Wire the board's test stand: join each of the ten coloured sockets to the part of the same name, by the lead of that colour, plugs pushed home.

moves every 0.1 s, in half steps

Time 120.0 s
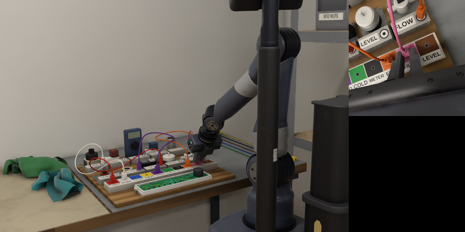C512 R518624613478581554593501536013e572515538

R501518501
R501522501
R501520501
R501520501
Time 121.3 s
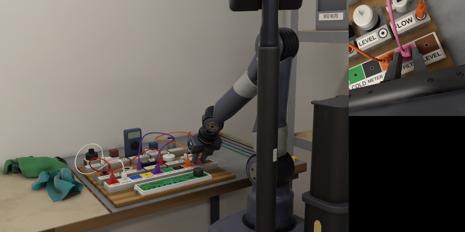C512 R518625613479582554593500536023e571515539

R504484490
R508464480
R511436477499492493500
R508414483500484483500
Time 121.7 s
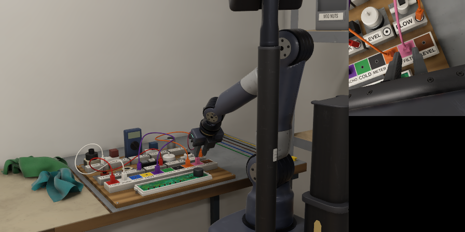C512 R520615610480582553592496540023e579516532

R506404497501476476500
R504408518501468470511
R504428549501464465500
R506452574503464463500
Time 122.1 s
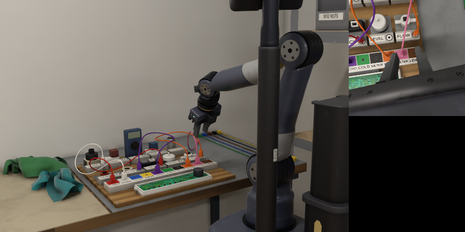C512 R521598614486585551579479557034e583517526

R506472585503464463500
R507482586503464463500
R506490585503464463500
R506496582503464463500
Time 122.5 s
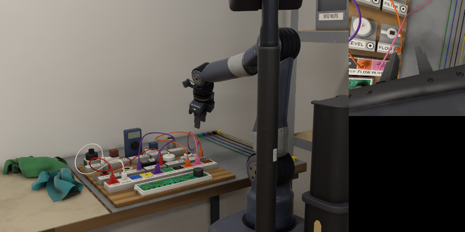C512 R522594635497587549549458577034e572515538

R506498579503464463500
R506498579503462463500
R506498579504462462500
R506498579504464462500
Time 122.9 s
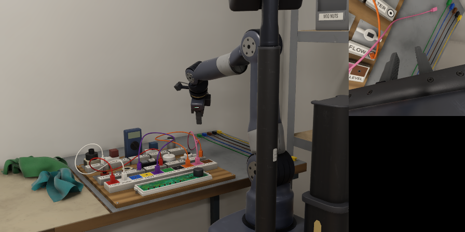C512 R523594652507586551513448585034e563516551

R506496576504464465500
R504496575503464466500
R504498575503462463500
R504502575503462463500
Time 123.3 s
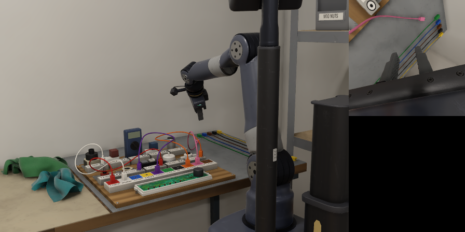C512 R524594668515582555475449582034e556519564

R504504575504464465500
R504506578504464465500
R504510578503464463500
R506512576503464463500
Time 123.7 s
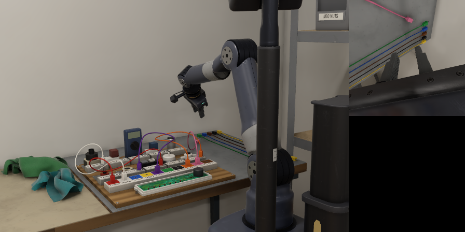C512 R524596685520576562441459570034e551523575

R504520578504462465500
R504526578504464465500
R504538581503464463500
R504550578503462463500
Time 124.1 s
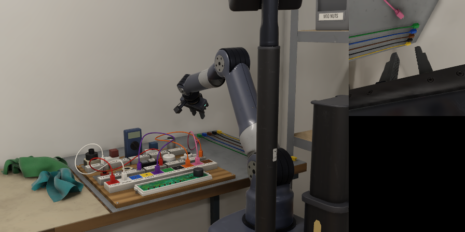C512 R525603702522569569416478549034e547531588

R504568569504462465500
R503578557504466467500
R501582538504474473500
R501574521503482480500
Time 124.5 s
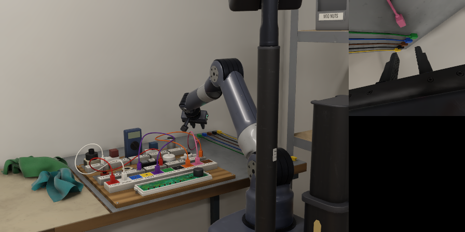C512 R525620713521563575404497528034e544540599

R500556508501490490500
R501534501
R501514499
hold
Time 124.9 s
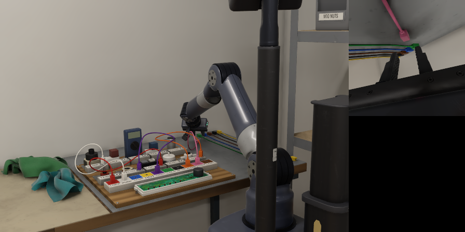C512 R525627714520562576403500526034e542544603

hold
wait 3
R503496497
hold
hold
